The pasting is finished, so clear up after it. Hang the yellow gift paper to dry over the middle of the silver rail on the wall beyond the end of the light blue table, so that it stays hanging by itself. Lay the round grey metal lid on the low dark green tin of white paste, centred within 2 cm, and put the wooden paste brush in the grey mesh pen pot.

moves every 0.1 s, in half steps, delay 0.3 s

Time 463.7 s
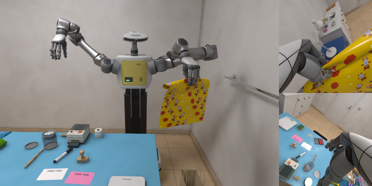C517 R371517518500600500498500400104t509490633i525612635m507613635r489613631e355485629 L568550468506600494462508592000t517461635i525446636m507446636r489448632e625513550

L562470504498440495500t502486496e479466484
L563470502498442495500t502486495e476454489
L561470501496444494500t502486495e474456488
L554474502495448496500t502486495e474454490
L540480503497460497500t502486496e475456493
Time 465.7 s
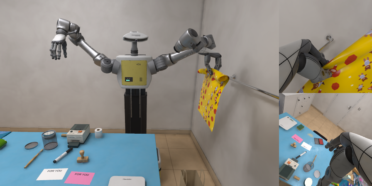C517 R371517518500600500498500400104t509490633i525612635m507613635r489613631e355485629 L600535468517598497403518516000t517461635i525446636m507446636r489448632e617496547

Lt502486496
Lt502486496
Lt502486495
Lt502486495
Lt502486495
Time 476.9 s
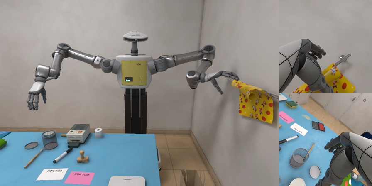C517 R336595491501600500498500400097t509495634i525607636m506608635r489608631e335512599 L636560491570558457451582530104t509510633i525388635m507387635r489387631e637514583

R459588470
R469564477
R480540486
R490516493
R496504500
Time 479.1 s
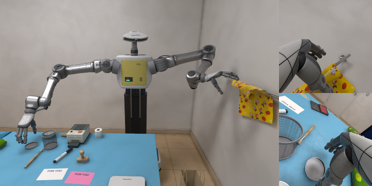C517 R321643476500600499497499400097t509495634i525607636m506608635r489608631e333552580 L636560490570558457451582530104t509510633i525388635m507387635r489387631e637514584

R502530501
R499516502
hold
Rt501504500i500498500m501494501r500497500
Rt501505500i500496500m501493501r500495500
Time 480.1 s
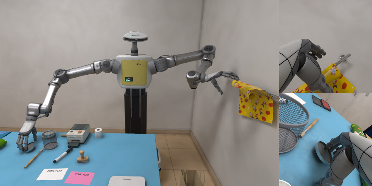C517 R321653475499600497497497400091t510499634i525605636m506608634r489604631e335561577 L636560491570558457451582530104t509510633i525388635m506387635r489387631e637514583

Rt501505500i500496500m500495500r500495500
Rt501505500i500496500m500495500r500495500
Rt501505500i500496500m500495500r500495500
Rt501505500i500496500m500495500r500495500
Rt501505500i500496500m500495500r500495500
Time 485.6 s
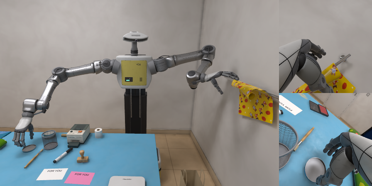C517 R323643468500600499497499400072t511506634i525594636m507594635r489594631e336556573 L636560491570558457451582530104t509510633i525388635m507387635r489387631e637514584

Rt500498500
R501506503m500501500
R499520506
R499534506
R500540504
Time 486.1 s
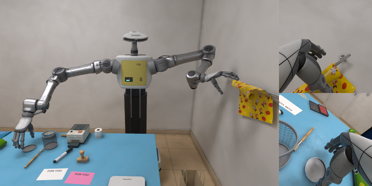C517 R323643468500600499497499400098t509493634i525608636m506607635r489608631e336556573 L636560491570558457451582530104t509510633i525388635m507387635r489387631e637514584

R501538503
R501532503
R502522501
R501510503
hold
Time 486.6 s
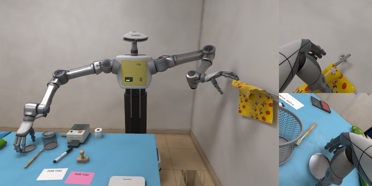C517 R322652468500600499497499400097t509494634i525608636m506607635r489608631e337561571 L636560491570558457451582530104t509510633i525388635m507387635r489387631e637514584

hold
Rt501503500i500497500m500496500r500497500
Rt501505500i500496500m500495500r500495500
hold
Rt501504500i500497500m500495500r500495500
Rt501505500i500496500m500495500r500495500
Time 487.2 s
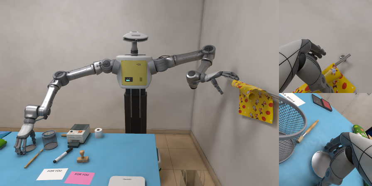C517 R322655469500600499497499400096t509495634i525607636m506608635r489608631e338564571 L636560491570558457451582530104t509510633i525388635m507387635r489387631e637514584

Rt501505500m500495500r500495500
Rt501505500i500497499m500495500r500495500
Rt501505500i500496499m500495500r500495500
Rt501505500i500496500m500495500r500495500
Rt501505500i500494500m500495500r500495500
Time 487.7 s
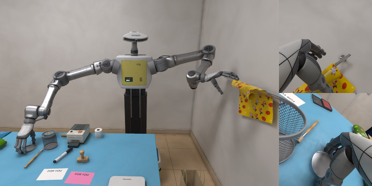C517 R323655469500600499497499400082t511502634i525601636m506601635r489599631e338564571 L636560491570558457451582530104t509510633i525388635m507387635r489387631e637514584

Rt501505500i500493500m500495500r500495500
Rt500501500m501500500r500495500
Rt500505500i500498500m500499500r500498500
Rt501513500i500496500m500498500
Rt501520499i499492500m500496500
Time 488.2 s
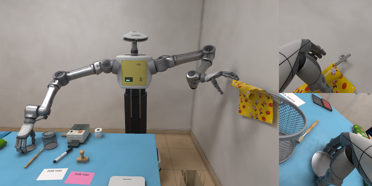C517 R323655469500600499497499400072t511507634i525594635m506595635r489592631e338564571 L636560491570558457451582530104t509510633i525388635m507387635r489387631e637514584

Rt501520499i499491500m500495500
Rt501519499i499489500m500493500r500499500
Rt501519499i499488500r500498500
Rt501519499
Rt501519499
Rt501519499
R499488502t501519499
R499468502t501519499
R501442503t501519499m500493499
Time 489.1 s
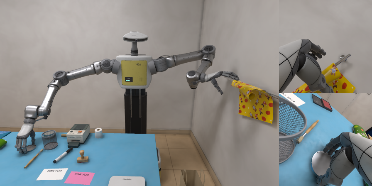C517 R323655469500600499497499400069t512509634i525593635m506595635r489588631e338564571 L636560491570558457451582530104t509510633i525388635m507387635r489387631e637514584

R502424505t501519499
R507422519t501519499
R517434541t501519498
R524458559t501519498
R529482572t501519498
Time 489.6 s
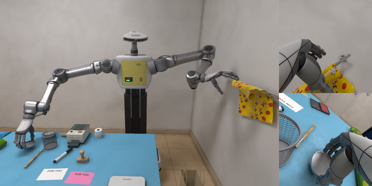C517 R322645469500600499497499400069t512509634i525593635m506595635r489588631e335557574 L636560490570558457451582530104t509510633i525388635m507387635r489387631e637514584

R530500579t501519499
R533506583t501519499
R534508581t501519499
R532508580t501519499
R528508570t501519499
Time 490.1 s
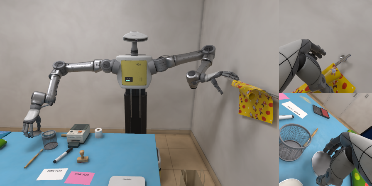C517 R328636483499600499497499400069t512509634i525593635m506595635r489588631e331545588 L636560491570558457451582530104t509510633i525388635m507387635r489387631e637515584

R522506554t501519499
R516504533t501519498
Rt501519498
Rt501519498
Rt501519499
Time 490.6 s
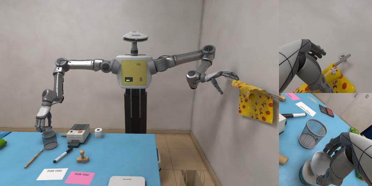C517 R336637501499600499497499400069t512509634i525593635m506594635r489588631e330539601 L636560491570558457451582530104t509510633i525388635m507387635r489387631e637515584

Rt501519499
Rt501519499
R500498504t501519499
R500498504t501519499
Rt501519499
Rt501519498
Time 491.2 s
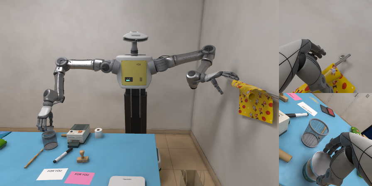C517 R337638503500600499497499400069t512509634i525593635m506594635r489588631e330539601 L636560491570558457451582530104t509510633i525388635m507387635r489387631e637515584

Rt501519498
Rt501519498
R501500503t501519499
R501512503t501519499
R501526503t501519499
R501532503t501519499
R501530503t501514499i499492500m500495499
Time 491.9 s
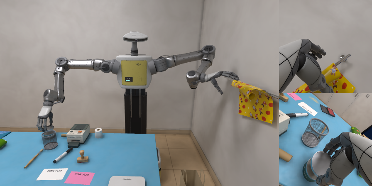C517 R337638503500600499497499400069t512509634i525593635m506595635r489588631e330539602 L636560491570558457451582530104t509510633i525388635m507387635r489387631e637515584

R501518503t500505500i500497500m500498500
Rt500499500i500501500m500501500
Rr500501500
Ri500501500m500501500r500502500
Rt500499500i500501500m500501500
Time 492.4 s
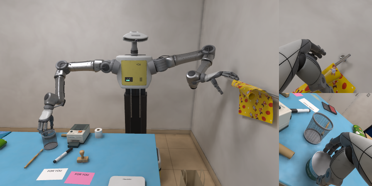C517 R337645503500600499497499400070t512508634i525594635m506595635r489588631e330546602 L636560491570558457451582530104t509510633i525388635m507387635r489387631e637515584

Rt500497500i500503500m500503500r500504500
Rt499493500i500506500m500506500r500509500
Rt499491500i500509500m500509500r500515500
hold
Rm500503500
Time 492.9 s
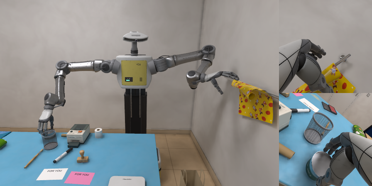C517 R337645503500600499497499400076t511505634i525597635m506598635r489591631e330546602 L636560491570558457451582530104t509510633i525388635m507387635r489387631e637515584

hold
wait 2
R501474503
R501446503
R502418501
R503406493500506500500
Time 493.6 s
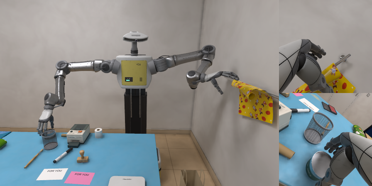C517 R337645503500600499497499400092t510497634i525605635m506605635r489605631e330546602 L636560491570558457451582530104t509510633i525388635m507387635r489387631e637515584

R508416468500522500500
R513438442500540500500
R518466422500552500500e495572463
R519488414500558500500e500606443 Le501504498
R521498411500560500500
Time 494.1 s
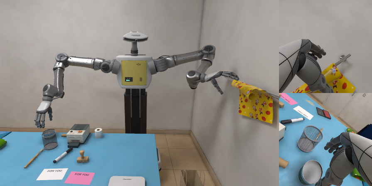C517 R337628502499600499494499400092t510497634i525605635m506605635r489605631e331530601 L636560491570557457451582530104t509510633i525388635m507387635r489387631e637514584

R521498411500560500500
R522500411499560502500
R524498412499560502500
R525498410499560502500
R523500410499560502500
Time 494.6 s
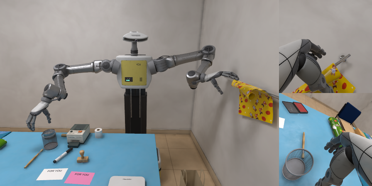C517 R341622478501600500443500418092t510497634i525605635m506605635r489605631e332554585 L636560490570558457451582530104t509510633i525388635m507387635r489387631e637515584

R523500410501560503500e587546366
R522500411501560503500e597524364
R522498413501558503500
R521498420499554502500
R519498438499544502500
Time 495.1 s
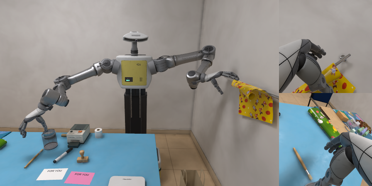C517 R346622455501600500409501459092t510497634i525605635m506605635r489605631e348572554 L636560490570558457451582530104t509510633i525388635m507387635r489387631e637515584

R514498458498530504500
R507498479498514504500
R502498495
hold
R499500502500500500500
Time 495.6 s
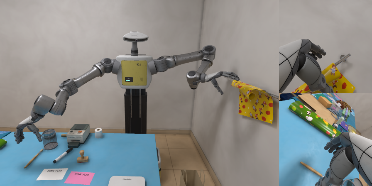C517 R350622437501600500400501501092t510497634i525605635m506605635r489605631e372572527 L636560490570558457451582530104t509510633i525388635m507387635r489387631e637515584

R499500502 L497498501
hold
hold
Ri498501500m500493499r500499500
Rt500497500i496504500m499470491r499481498
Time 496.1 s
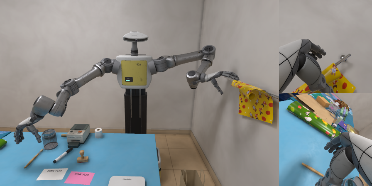C517 R350622435500600500400500503092t510497634i525605635m506605635r489605631e374572525 L636560491570558457451582530104t509510633i525388635m507387635r489387631e637515584

Rt499495500i493506500m499449469r499450480
Rt499494499i493506499m500452451r500442453
Ri495503499r500461446
Rm500492480r501487461
Rt500499500m501498492r501499484
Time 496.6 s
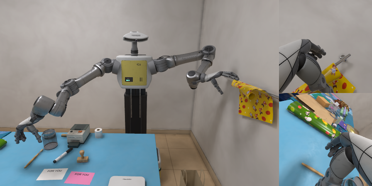C517 R350622435500600500400500503085t510495634i522608635m506585631r488593631e374572525 L636560491570558457451582530104t509510633i525388635m507387635r489387631e637515584

Rm501500494r501500495
Rm501500495
hold
Rr500500499
hold
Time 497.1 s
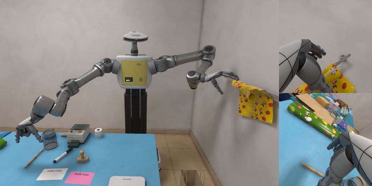C517 R350622435500600500400500503073t509490633i516612634m506547582r489543573e374572525 L636560491570558457451582530104t509510633i525388635m507387635r489387631e637515584

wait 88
R497514503t501503500i500495501
R492532503t501506500i500491501
R490542502t502509501i500489501
R490540502t502510500i500489500
R490540502t502511500i500490498
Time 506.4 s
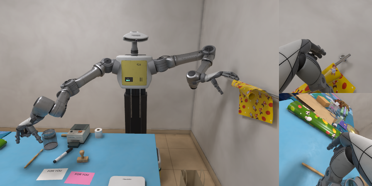C517 R350624435500600500400500503070t509492633i516609635m507547580r489543571e374572525 L636560491570558457451582530104t509510633i525388635m507387635r489387631e637515584

R492540503t502511497i500489494
R492540503t502510494i500490492
R489540504t503510491i500490490
R489542504499498502500t502510491i500490494
R490542502t502510494i501490497
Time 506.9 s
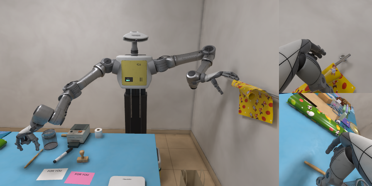C517 R348635435500600500400500503044t512509632i516590632m507547580r489543571e377576525 L636560491570558457451582530104t509510633i525388635m507387635r489387631e637515584

R490540502t502509497i501490499
R492538503i501494499
R494534504t501504500i501496500
R498532504t500503500i500498500
R498528504t501505500
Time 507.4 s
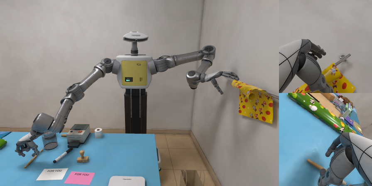C517 R345647435500600500400500502021t515524622i517574624m507547580r489543571e383580523 L636560491570558457451582530104t509510633i525388635m507387635r489387631e637515584

R500530504t499499500i500496499
R502530505500500500500t500501500i500499500e550496477
R502524505t500501500e555492475
R498506504i500502500e541494481
hold
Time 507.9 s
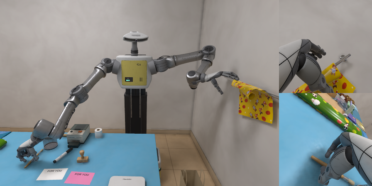C517 R345656435500600500400500502015t516527622i518571623m507547580r489543571e391582520 L636560491570558457451582530104t509510633i525388635m507387635r489387631e637515584

Rt500502500
Ri500500501
Rt501505500i500497501
Ri500496501
R501500507498500499500t501505500i500496500
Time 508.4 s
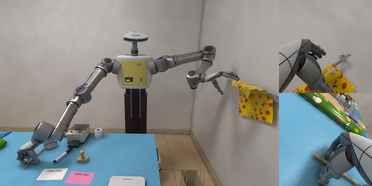C517 R345658435500600500400500502014t516529622i518571623m507547580r489543571e399581516 L636560491570558457451582530104t509510633i525388635m507387635r489387631e637515584

R501500507t501505500i501495500
Rt501505500i501495500
Rt501505500
Rt501505500i500496500
Rt500500501i500499500
